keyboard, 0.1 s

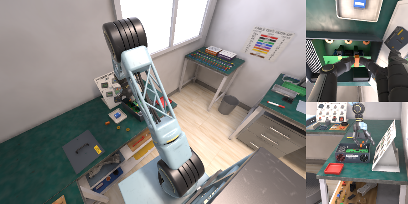R -200 757 748, 7 98 17, -73 -7 68, 8, tips 0 -17 175, 30 102 174, 0 14 177, -30 100 175. Camera 861, 0 73 69, 100 0 0

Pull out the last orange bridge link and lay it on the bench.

> a6 r9 s6 x8
